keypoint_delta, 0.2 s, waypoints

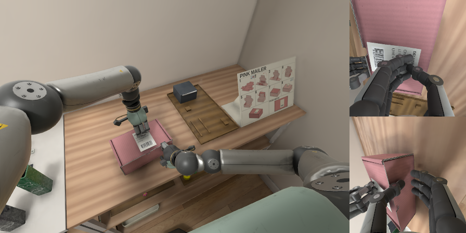R -44 650 359, -35 74 57, 40 67 -63, 12, tips 0 -15 145, 23 15 147, 0 15 146, -23 15 147. L -157 606 444, 6 99 -8, -53 10 84, 0, tips 0 5 141, 23 2 144, 0 -6 146, -23 2 144. Base. Head -20 48. Camera 1572, 0 75 67, 100 0 0

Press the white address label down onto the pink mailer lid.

R500502500498497503502503497t500498500i500499500m500501501r500499500 L519500470500501504504499496t500504501i500497501m500501500r500497501 B500500500
